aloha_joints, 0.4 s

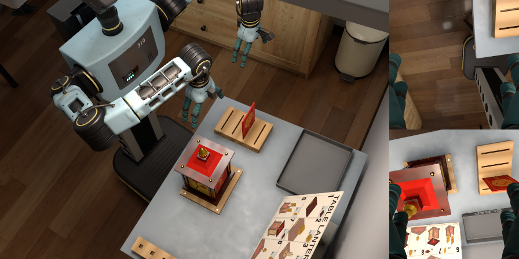R joints 116 18 -89 92 115 -97 -14, 412 -7 328, 0 0 -100, 0 100 0, 112, tips 19 -66 131, 19 66 131, -19 66 131, -19 -66 131. L joints 140 81 -124 127 -74 98 -45, 359 310 252, 0 0 -100, 0 -100 0, 112, tips 19 66 131, 19 -66 131, -19 -66 131, -19 66 131. Torso joints 670. Base. Camera 889 -453 1317, -39 32 -86, 77 63 -11
[2.448, 1.405, -2.158, 2.213, -1.296, 1.717, -0.785, 1.00, 0.019, 0.066, 0.131, 0.019, -0.066, 0.131, -0.019, -0.066, 0.131, -0.019, 0.066, 0.131, 2.027, 0.309, -1.560, 1.604, 2.012, -1.701, -0.243, 1.00, 0.019, -0.066, 0.131, 0.019, 0.066, 0.131, -0.019, 0.066, 0.131, -0.019, -0.066, 0.131, 0.670, 0.000, 0.000, 0.000]

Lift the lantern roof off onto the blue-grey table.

[2.446, 1.381, -2.152, 2.220, -1.278, 1.705, -0.683, 1.00, 0.019, 0.066, 0.131, 0.019, -0.066, 0.131, -0.019, -0.066, 0.131, -0.019, 0.066, 0.131, 2.018, 0.362, -1.550, 1.657, 2.007, -1.710, -0.308, 1.00, 0.019, -0.066, 0.131, 0.019, 0.066, 0.131, -0.019, 0.066, 0.131, -0.019, -0.066, 0.131, 0.670, 0.000, 0.000, 0.000]
